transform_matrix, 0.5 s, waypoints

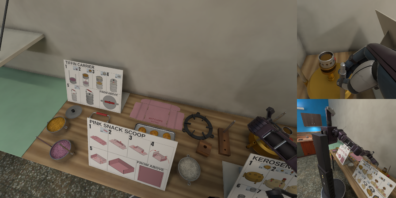R 354 -611 217, 47 -47 -74, -71 -71 0, 5, tips 13 30 104, 20 47 105, 6 48 106, -9 36 47, -18 35 42. Base. Camera 125 -11 818, 62 -5 -78, -8 -100 0
matrix: 0.528 -0.706 0.472 0.354 -0.525 -0.708 -0.472 -0.611 0.667 0.001 -0.745 0.217; gripper: 0.005; thumb: 0.013 0.030 0.104; index: 0.020 0.047 0.105; middle: 0.006 0.048 0.106; ring: -0.009 0.036 0.047; little: -0.018 0.035 0.042
base: 0.000 0.000 0.000

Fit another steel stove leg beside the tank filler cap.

matrix: 0.560 -0.710 0.427 0.356 -0.550 -0.705 -0.448 -0.611 0.619 0.016 -0.785 0.208; gripper: 0.000; thumb: 0.014 0.043 0.100; index: 0.018 0.039 0.103; middle: 0.005 0.042 0.102; ring: -0.009 0.035 0.047
